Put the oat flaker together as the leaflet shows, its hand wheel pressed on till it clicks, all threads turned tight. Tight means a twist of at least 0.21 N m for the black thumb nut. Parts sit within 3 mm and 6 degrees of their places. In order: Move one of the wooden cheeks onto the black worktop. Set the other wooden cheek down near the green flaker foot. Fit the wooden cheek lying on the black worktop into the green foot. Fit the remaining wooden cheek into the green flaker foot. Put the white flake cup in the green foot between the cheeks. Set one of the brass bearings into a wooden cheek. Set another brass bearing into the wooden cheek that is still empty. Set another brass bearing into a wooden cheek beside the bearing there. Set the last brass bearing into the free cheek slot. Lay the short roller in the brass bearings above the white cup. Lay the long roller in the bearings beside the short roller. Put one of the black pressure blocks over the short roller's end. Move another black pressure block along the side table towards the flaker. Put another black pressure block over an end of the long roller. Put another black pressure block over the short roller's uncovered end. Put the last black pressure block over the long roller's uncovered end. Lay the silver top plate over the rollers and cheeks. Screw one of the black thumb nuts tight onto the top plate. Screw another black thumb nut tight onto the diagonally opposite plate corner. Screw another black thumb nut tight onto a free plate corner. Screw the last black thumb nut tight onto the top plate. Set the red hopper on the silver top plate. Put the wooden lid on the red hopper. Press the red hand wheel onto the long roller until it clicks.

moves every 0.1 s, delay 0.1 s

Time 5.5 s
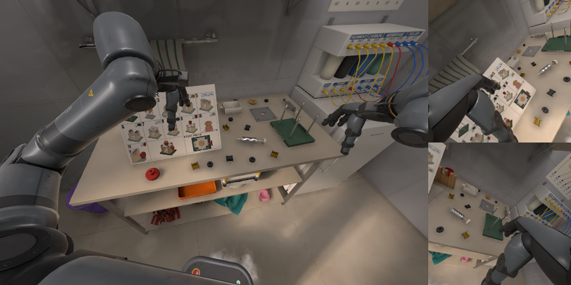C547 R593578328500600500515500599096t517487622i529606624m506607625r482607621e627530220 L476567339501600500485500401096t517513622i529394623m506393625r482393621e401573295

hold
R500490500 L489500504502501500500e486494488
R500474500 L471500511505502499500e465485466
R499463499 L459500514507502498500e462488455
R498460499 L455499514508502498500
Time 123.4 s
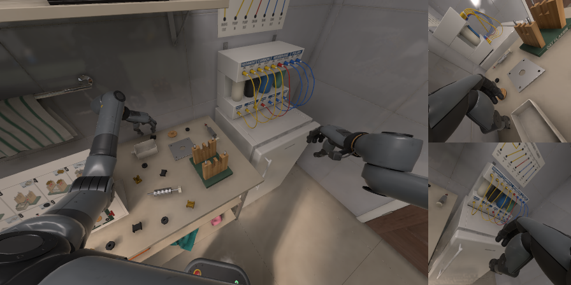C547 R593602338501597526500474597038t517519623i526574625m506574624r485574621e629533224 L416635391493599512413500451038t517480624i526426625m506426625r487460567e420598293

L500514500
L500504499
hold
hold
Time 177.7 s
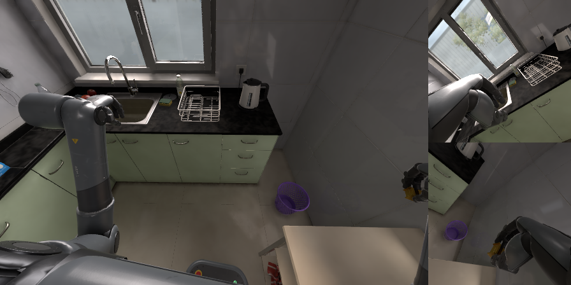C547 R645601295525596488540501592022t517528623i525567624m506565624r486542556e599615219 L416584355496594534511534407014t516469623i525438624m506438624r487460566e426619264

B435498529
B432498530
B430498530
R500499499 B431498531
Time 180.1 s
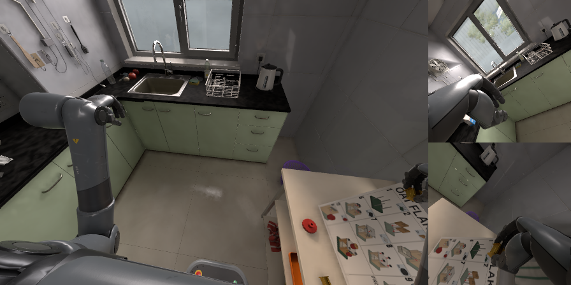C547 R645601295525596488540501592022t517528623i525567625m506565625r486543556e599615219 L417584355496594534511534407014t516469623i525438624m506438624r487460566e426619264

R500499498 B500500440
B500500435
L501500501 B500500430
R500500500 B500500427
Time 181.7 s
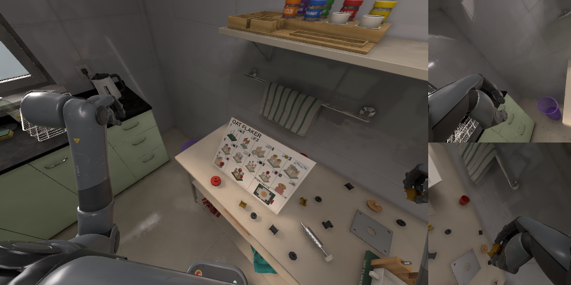C547 R645601295525596488540501592022t517528623i525567625m506565625r486543556e599615219 L417584355496594534511534407014t516469623i525438624m506438624r487460566e426619265

B500499420
B500499423
B500499426
B499499430
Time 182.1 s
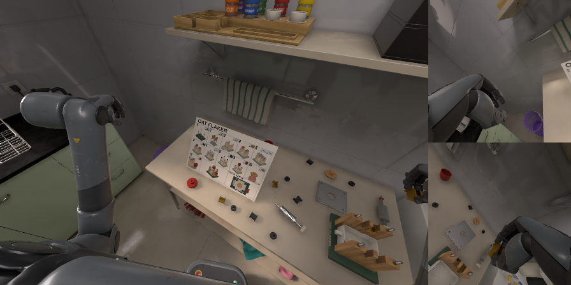C547 R645601295525596488540501592022t517528623i525567625m506565625r486543556e599615219 L417584355496594534511534407014t516469623i525438624m506438624r487460566e426619265

B499499435
B499499440
R499499500 L499500499 B500499443
B500499449
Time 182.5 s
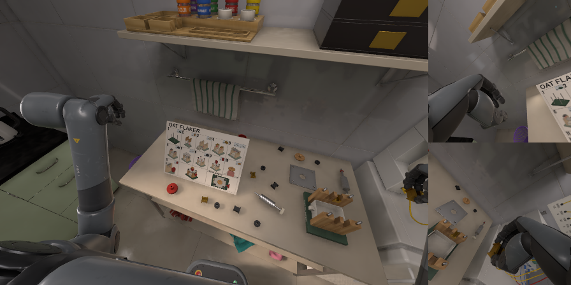C547 R645601295525596488540501592022t517528623i525567625m506565625r486543556e599615220 L417584355496594534511534407014t516469623i525438624m506438624r487460566e426619265

R499500501 L499500500 B500499455
B499499461
B499499466
R499499500 B499499472
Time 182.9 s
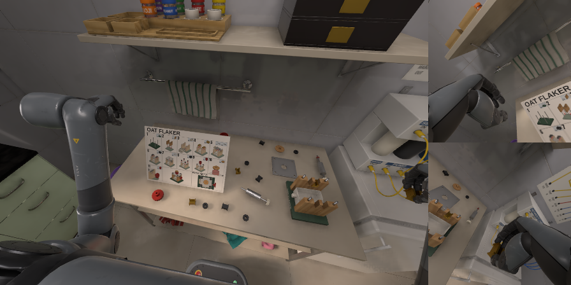C547 R645601295525596488540501592022t517528623i525567625m506565625r486543556e599615219 L416584355496594534511534407014t516469623i525438624m506438624r487460566e426619265

L499500499 B500499478
R500499501 B500499484
R500499502 L499500500 B500499491
hold
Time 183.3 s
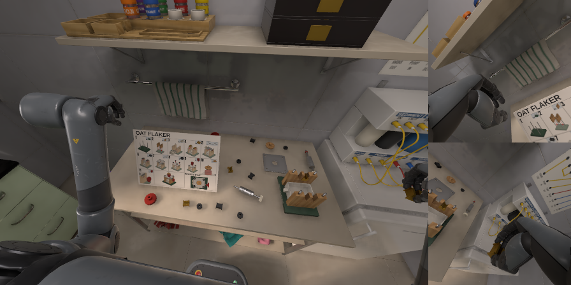C547 R645601295525596488540501592022t517528623i525567625m506565625r486543556e599615220 L416584355496594534511534407014t516469623i525438624m506438624r487460566e426619265

hold
R499499499 L499500499
hold
hold
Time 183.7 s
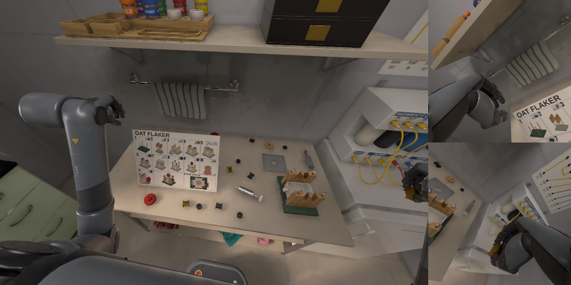C547 R645601295525596488540501592022t517528623i525567625m506565625r486543556e599615220 L416584355496594534511534407014t516469623i525438624m506438624r487460566e426620265

hold
R491506503501498499500 B500500500
R481514507502496497500
R470523511504494495500
R462529515505492493500
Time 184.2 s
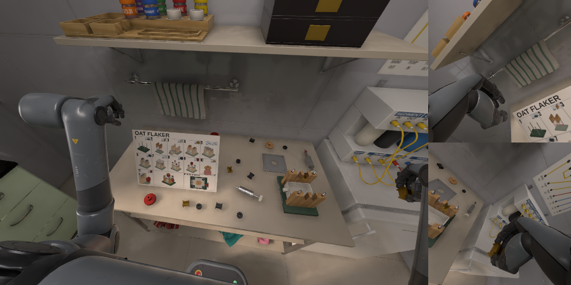C547 R640605298528596491536498593022t517528623i525567625m506565625r486543556e594618215 L416584355496594534511534407014t516469623i525438624m506438624r487460566e426620265

R458533516505492493500
R458533516505492493500
R458534516505491493500
R458533516505491494500
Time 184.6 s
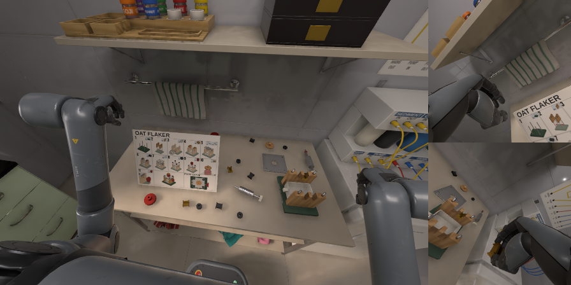C547 R622619305539592502524488596022t517528623i525567625m506565625r486543556e581621204 L416584355496594534511534407014t516469623i525438624m506438624r487460566e426619265

R458534516505491494500
R460534515505491494500
R464534514505492494500
R470532511504493495500
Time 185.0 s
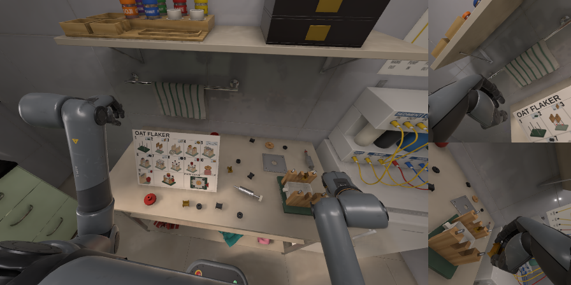C547 R605634312546588514510479597022t517528623i525567625m506565625r486543556e571621197 L416584355496594534511534407014t516469623i525438624m506438624r487460566e426620265

R482525506
R494516502
R500508500
hold
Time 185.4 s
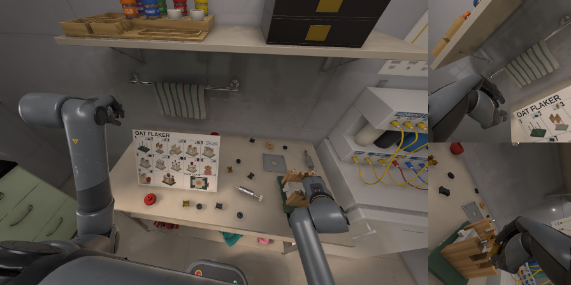C547 R599643315549585519504476597022t517528623i525567625m506565625r486543556e568621195 L416584355496594534511534407014t516469623i525438624m506438624r487460566e426620265

hold
hold
R500500500
hold
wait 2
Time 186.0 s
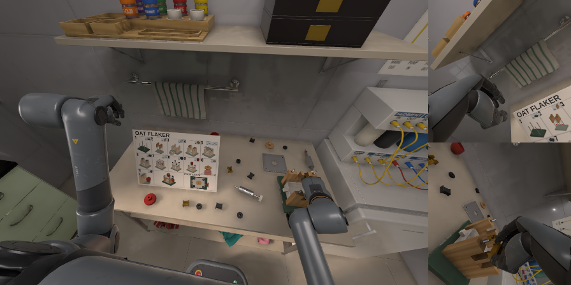C547 R599643315548586519504476597022t517528623i525567625m506565625r486543556e568621195 L416584355496594534511534407014t516469623i525438624m506438624r487460566e426620265

R501505499499498499500
R502510499497496498500
R501510499
R500507500
R496504500500499500500
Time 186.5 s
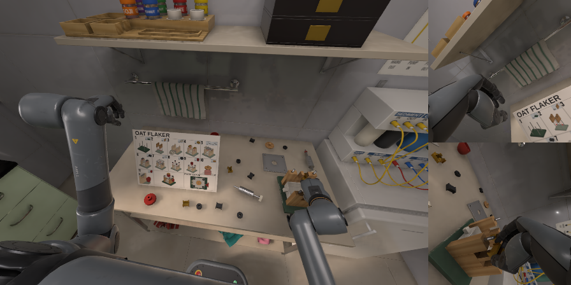C547 R599647314549585518501479598022t517528623i525567625m506565625r486543556e569620194 L416584355496594534511534407014t516469623i525438624m506438624r487460566e426620265

R494501501500499501500
R497499500501499505500
R502500500501498510500
R504500500501496513500
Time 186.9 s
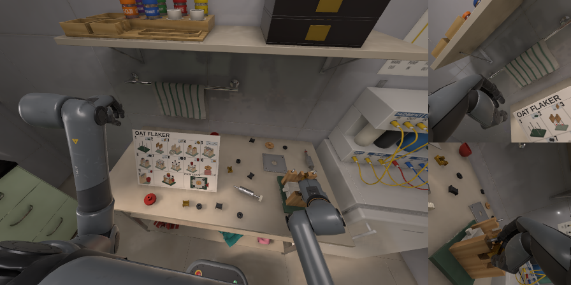C547 R598648314545587519500478598022t517527623i525567625m506565625r486543556e571620194 L416584355496594534511534407014t516469623i525438624m506438624r487460566e426620265

R504500501501496513500
R503499504501498509500
R503499506500499504500
R502500506494500501500
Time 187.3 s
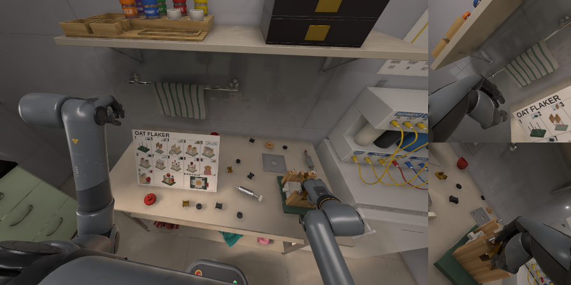C547 R599648316530593522499477597022t517527623i525567625m506565625r486543556e577618195 L416584355496594534511534407014t516469623i525438624m506438624r487460566e426620265

R502500506487500501500
R501501507483500501500
R501502506483500501500
R500502503489500501500
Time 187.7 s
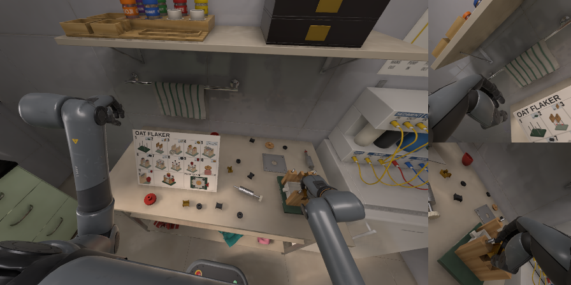C547 R600649318528596504499496600022t517527623i525566624m506564625r486543556e585620206 L416584355496594534511534407014t516469623i525438624m506438624r487460566e426620265

R500503500
hold
hold
hold
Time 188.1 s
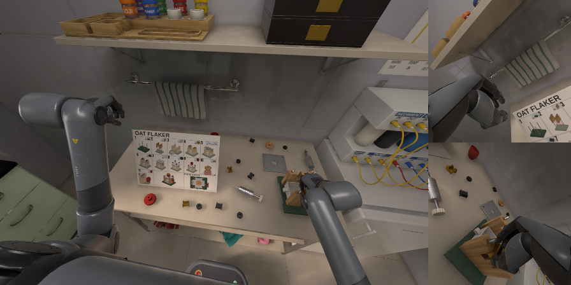C547 R600650317528596498499503600022t517527623i525567624m506564625r486543556e586620208 L416584355496594534511534407014t516469623i525438624m506438624r487460566e426620265

R500500499
R500501499
R500507500
R499514500499501500500
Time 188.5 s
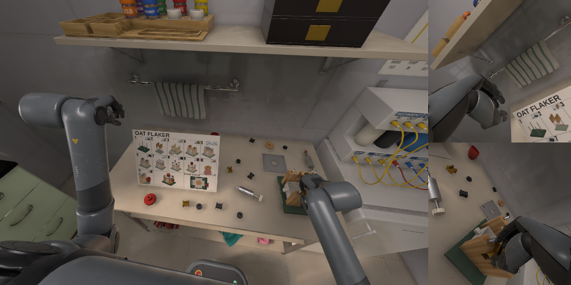C547 R600650317528596498499502600022t517527623i525567624m506564625r486543556e586620207 L416584355496594534511534407014t516469623i525438624m506438624r487460566e426620265

R499518499
R500516499
R500511499
hold
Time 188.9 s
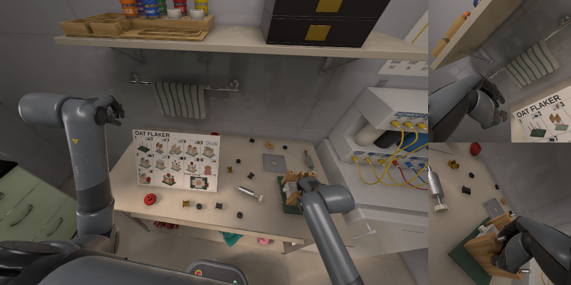C547 R600657317528596497500503600022t517527623i525567624m506564625r486543556e584620206 L416584355496594534511534407014t516469623i525438624m506438624r487460566e426620265

hold
Rt503526491i499484495m500488496
Rt502520494i499488496m500491497
Rt501507499i500496499m500497499
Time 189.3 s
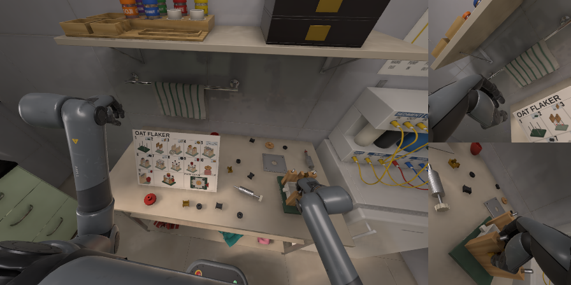C547 R600657317528596497500503600022t516527623i525567624m506565625r486543556e584621207 L416584355496594534511534407014t516469623i525438624m506438624r487460566e426620265

Rt500499500i500501500m500500499
Ri500501500m500501500
Rt500499500i500502500m500501500
Rt501498500i500502500m500502500
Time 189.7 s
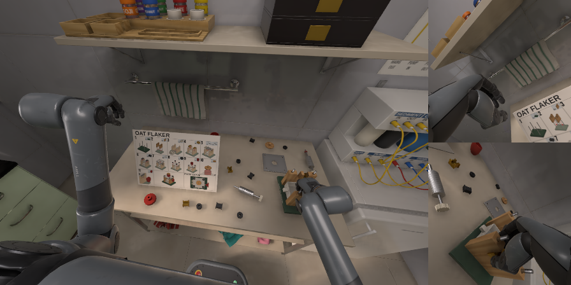C547 R600658317528596497500503600027t516525624i526569625m506567625r486543556e584621207 L416584355496594534511534407014t516469623i525438624m506438624r487460566e426620265

Rt501495500i501505500m500507500r500499502
Rt501492500i501508500m500510499r500499505
Rt500494500i501505500m500507500r500499505
Rt500497500i500502500m500503500r500499505
R500496500r500499505
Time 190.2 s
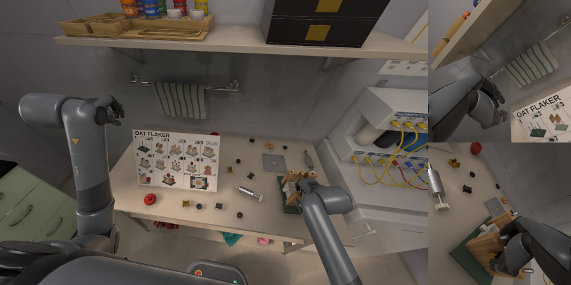C547 R600658317528596497500503600042t517518624i526576625m506576625r487542561e584620206 L416584355496594534511534407014t516469623i525438624m506438624r487460566e426620265

R501480500r500499504
R503462501r500499503
R513456501
R521461500
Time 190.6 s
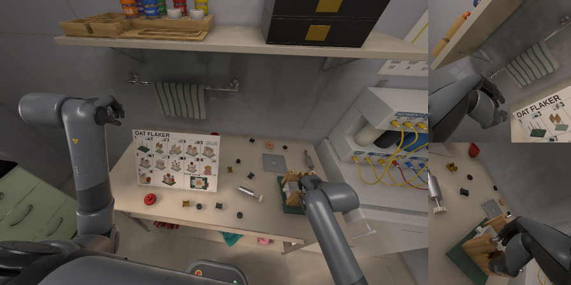C547 R601647317528596497500503600042t517518624i526576625m506576625r487540566e588620209 L416584355496594534511534407014t516469623i525438624m506438624r487460566e426620265

R515478500r500500501
R506492500
hold
hold
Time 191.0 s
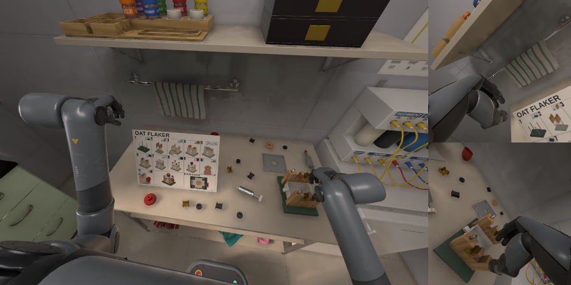C547 R606639317528596497500503600042t517517624i526576625m506576625r487540567e590619210 L416584355496594534511534407014t516469623i525438624m506438624r487460566e426620265

R499489500t500497500i500503500m500503500
R497480502t500495500i500505500m500505500
R485484511500499500500
R470494520500498500500
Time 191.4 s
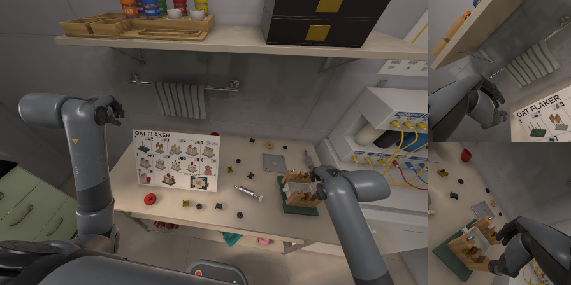C547 R605634318528596497500503600049t517514624i526579625m506580625r487540567e591619214 L416584355496594534511534407014t516469623i525438624m506438624r487460566e426620265

R461507525500498500500
R457516527500497500500
R457520527500497500500
R457520526501497500500
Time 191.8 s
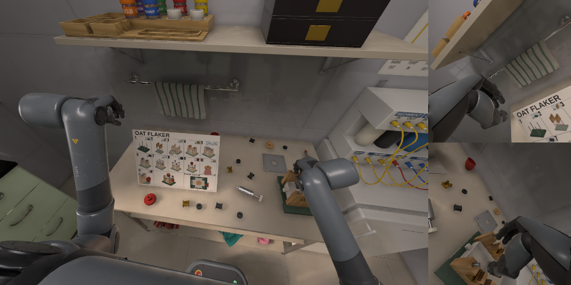C547 R588637329528596498496504600051t517513624i527581625m506581625r487540567e588622225 L416584355496594534511534407014t516469623i525438624m506438624r487460566e426620265

R458520526501497500500
R458520527501497501500
R457519527501497501500
R456520527501497500500
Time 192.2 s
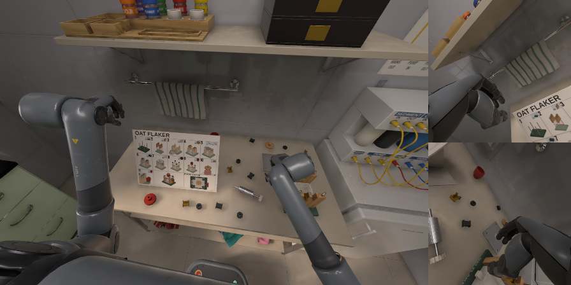C547 R569646340528596499492503600051t517513624i527581625m506581625r487540567e580624235 L416584355496594534511534407014t516469623i525438624m506438624r487460566e426620265

R457520527501497500500
R458520526e484498527
R458519526501497500500e492493531
R458519527501497500500e498489534
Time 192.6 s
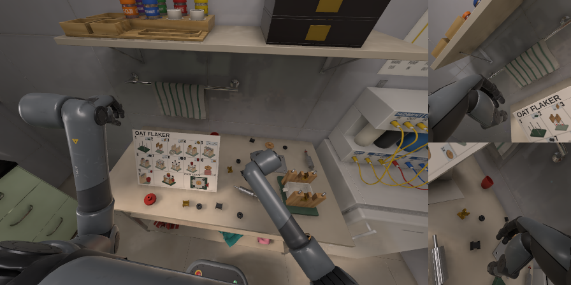C547 R551655352528596501489503599051t517513624i527581625m506581625r487540567e574622248 L416584355496594534511534407014t516469623i525438624m506438624r487460566e426619265

R458520527501497501500e496487536
R460520526500497501500e494485536
R467516521e495485532
R477510515501499501500e497488523
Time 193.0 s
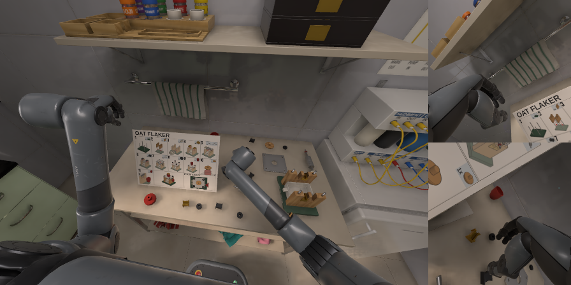C547 R533663363528596502484502599051t517513624i527581625m506581625r487540567e571616263 L416584355496594534511534407014t516469623i525438624m506438624r487460566e426620265

R489505507501499501500e499493511
hold
hold
hold
